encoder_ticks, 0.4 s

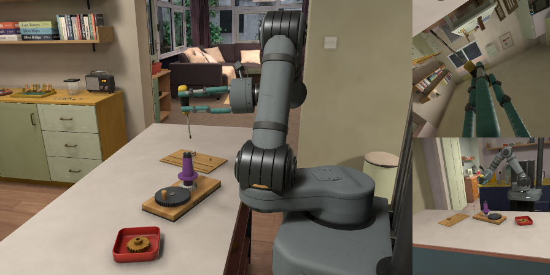R joints -30 115 22 120 43 112 -14, 508 -161 309, 97 24 -9, -26 93 -26, 40. Torso joints 704. Base. Camera 40 675 520, 41 -85 -33, -90 -43 -2
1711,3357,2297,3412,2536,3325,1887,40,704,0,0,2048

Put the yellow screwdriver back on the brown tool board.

1765,3273,2383,3217,2398,3398,1810,30,704,0,0,2048
